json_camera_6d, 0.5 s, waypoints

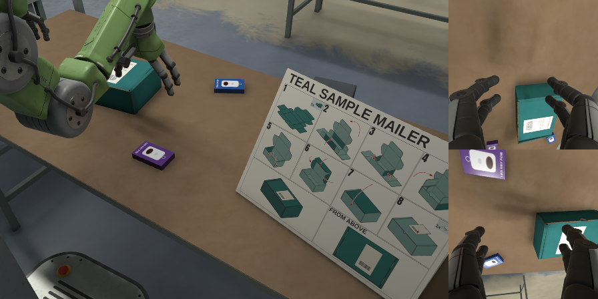R -194 -184 1048, -5 56 83, -93 -34 17, 126, tips 19 -73 147, 18 73 146, -18 73 147, -18 -73 146. L -547 -290 1166, 16 62 77, 38 -76 53, 80, tips 18 48 147, 18 -48 146, -18 -48 147, -18 49 147. Base. Camera 1494, 0 -74 -67
{"right": {"position": [-0.194, -0.184, 1.048], "rotation": [-0.376, 0.758, -0.533, -0.925, -0.340, 0.169], "gripper": 0.126, "thumb": [0.019, -0.073, 0.147], "index": [0.018, 0.073, 0.146], "middle": [-0.018, 0.073, 0.147], "ring": [-0.018, -0.073, 0.146]}, "left": {"position": [-0.547, -0.290, 1.166], "rotation": [-0.911, -0.207, 0.356, 0.380, -0.756, 0.533], "gripper": 0.080, "thumb": [0.018, 0.048, 0.147], "index": [0.018, -0.048, 0.146], "middle": [-0.018, -0.048, 0.147], "ring": [-0.018, 0.049, 0.147]}, "base": [0.000, 0.000, 0.000]}

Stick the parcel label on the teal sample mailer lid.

{"done": true}
